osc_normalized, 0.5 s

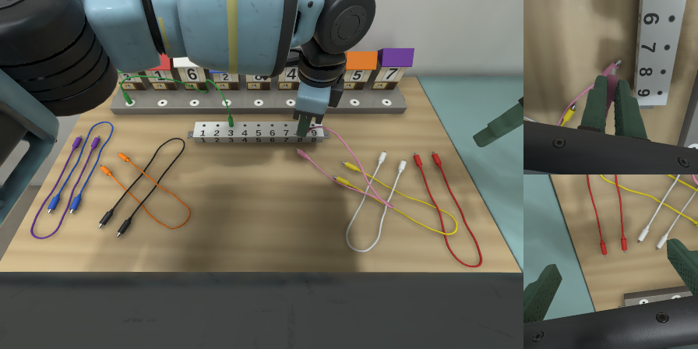R 428 -391 185, 8 1 -100, -7 100 1, 110. L 520 -84 98, 0 3 -100, 97 -23 -1, 10. Base. Head 0 60. Camera 213 0 442, 50 0 -87, 0 -100 0

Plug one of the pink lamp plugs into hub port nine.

[0.000, 0.000, 0.000, 0.000, 0.000, 0.000, -1.00, 0.053, -0.070, 0.019, -0.283, 0.014, 0.485, 1.00, 0.000, 0.000, 0.000, 0.000, 0.000]
